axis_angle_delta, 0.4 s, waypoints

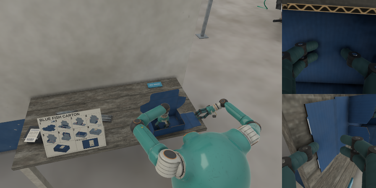R 453 -319 34, 15 80 -58, 11 56 82, 37, tips 0 -27 145, 12 28 147, -12 27 146. L 478 10 19, 1 -1 -100, 10 99 -1, 40, tips 0 30 145, 12 -27 146, -12 -28 146. Base. Camera -284 518 1236, 67 -28 -69, -37 -93 2

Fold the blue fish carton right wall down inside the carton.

right position: 0.2 1.1 1.5; rotation: 0.24 0.48 -0.84 1.3; gripper: 4.1; thumb: 0.0 -0.3 0.1; index: 0.0 0.0 0.0; middle: 0.0 0.1 0.0
left position: -0.1 0.1 -0.9; rotation: 0.98 -0.14 0.13 0.6; gripper: 2.6; thumb: 0.0 -0.9 -0.2; index: 0.0 0.6 -0.1; middle: 0.0 0.6 -0.1
base: 0.0 0.0 0.0
